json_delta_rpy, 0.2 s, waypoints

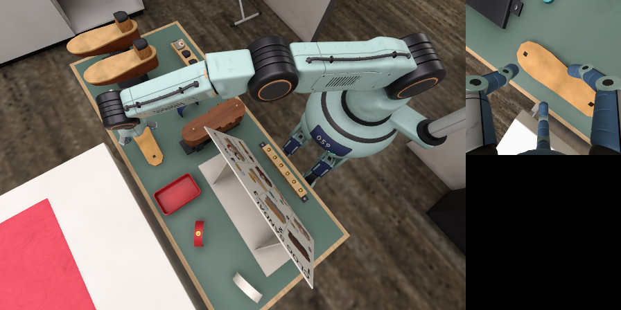R 518 -534 70, -11 -36 -93, 23 90 -38, 81, tips 0 -49 147, 42 24 147, -42 24 147. Base. Camera 594 -98 746, -31 -17 -94, -65 75 7

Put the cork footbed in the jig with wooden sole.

{"arm": {"position": {"x": 0.6, "y": 0.4, "z": 0.0}, "rotation": {"roll": -0.2, "pitch": -0.2, "yaw": 0.0}, "thumb": {"thumb_x": 0.0, "thumb_y": 0.1, "thumb_z": -0.1}, "index": {"index_x": 0.2, "index_y": 0.3, "index_z": 0.0}, "middle": {"middle_x": -0.3, "middle_y": 0.3, "middle_z": 0.0}}, "base": {"forward": -0.1, "left": -0.1, "turn_left": 0.0}}
